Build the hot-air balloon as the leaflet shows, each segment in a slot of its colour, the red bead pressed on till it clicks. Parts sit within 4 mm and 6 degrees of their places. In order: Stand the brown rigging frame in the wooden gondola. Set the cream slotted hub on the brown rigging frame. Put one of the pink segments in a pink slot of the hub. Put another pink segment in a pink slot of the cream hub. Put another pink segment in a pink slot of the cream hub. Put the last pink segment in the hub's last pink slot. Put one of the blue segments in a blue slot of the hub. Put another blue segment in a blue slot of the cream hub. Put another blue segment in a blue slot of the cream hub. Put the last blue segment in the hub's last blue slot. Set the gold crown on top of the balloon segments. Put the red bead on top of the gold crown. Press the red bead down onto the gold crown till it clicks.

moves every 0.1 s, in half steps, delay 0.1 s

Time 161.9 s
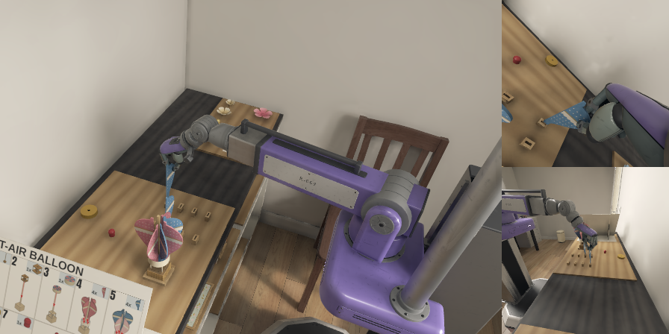C539 R465720506504599514405500530000t515540621i524554621m506554622r492528567l483530558e512669481

R501478501
hold
Rr500501498
hold
R500498497500498500500
R496494484500488500500
R488488469501474501500
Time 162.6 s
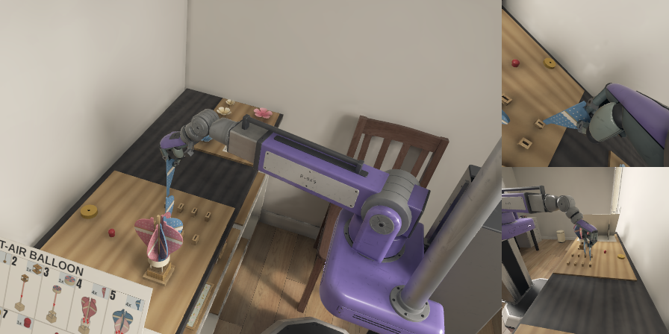C539 R465716506504599514404500530000t515540621i524554621m506554623r492529564l483531556e512665482

R477480446503460500500
R467474425503452500500
R461472411500448500500
R461470406500446500500
R463470407500448500500
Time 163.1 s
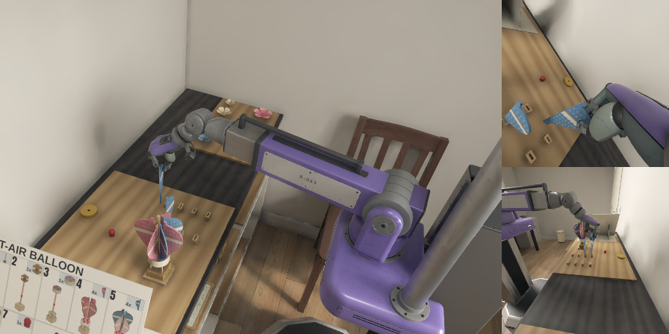C539 R458711490499599516400500495000t515540621i524554621m506554623r492529564l483531556e508661476

R461468406499446501500
R461470403499446501500
R464470403499446501500
R467470403499446501500
R470472408499446501500
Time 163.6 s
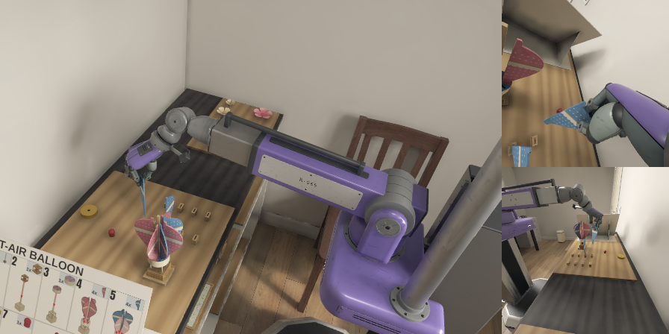C539 R447704465491598515414500450000t515540621i524554621m506554623r492529564l483531556e498655467

R474474410500446503500
R480476412500446503500
R487478417499448501500
R491482424499446501500
R498486431499446501500
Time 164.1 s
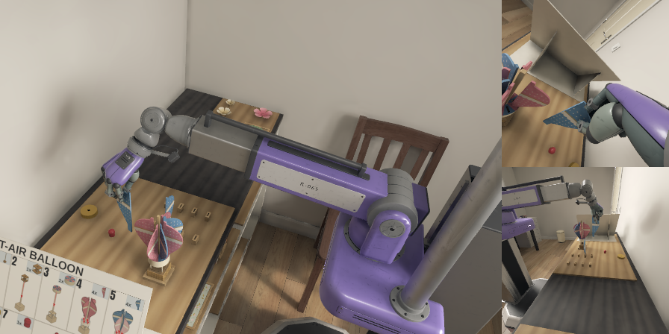C539 R440697442483598510446499416000t515540621i524554621m506554623r492529564l483531556e485650457

R507490436499446501500
R517496443497446500500
R524500450499446499500
R528504460499448499500
R534508469500448497500
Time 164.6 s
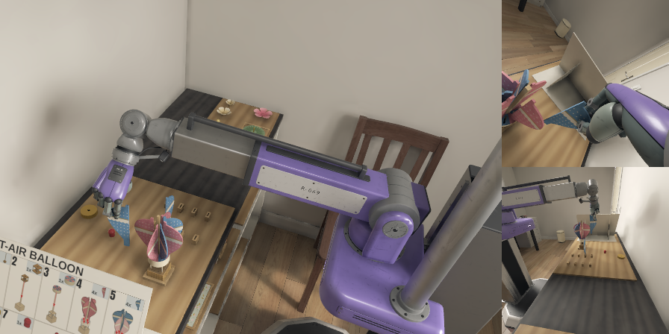C539 R442696425480598500492499400000t515540621i524554621m506554623r492529564l483531556e476649449

R537512480500446497500
R540514488501448496500
R542518500500450494500
R544520510501454493500
R541520518501470496500
